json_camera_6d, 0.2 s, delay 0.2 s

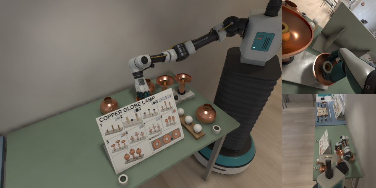R 25 26 1131, 5 77 64, 34 59 -73, 38, tips 15 17 125, 24 70 126, 7 70 126, -10 40 66, -22 39 60. Base. Camera 857, -5 -77 -64
{"arm": {"position": [0.025, 0.026, 1.131], "rotation": [0.938, -0.252, 0.237, 0.343, 0.587, -0.733], "gripper": 0.038, "thumb": [0.015, 0.017, 0.125], "index": [0.024, 0.070, 0.126], "middle": [0.007, 0.070, 0.126], "ring": [-0.010, 0.040, 0.066], "little": [-0.022, 0.039, 0.060]}, "base": [0.000, 0.000, 0.000]}

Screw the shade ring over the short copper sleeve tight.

{"arm": {"position": [0.024, 0.025, 1.133], "rotation": [0.989, 0.056, -0.139, -0.142, 0.640, -0.755], "gripper": 0.021, "thumb": [0.018, 0.043, 0.119], "index": [0.023, 0.060, 0.123], "middle": [0.006, 0.058, 0.121], "ring": [-0.010, 0.040, 0.063], "little": [-0.021, 0.039, 0.057]}, "base": [0.000, 0.000, 0.000]}
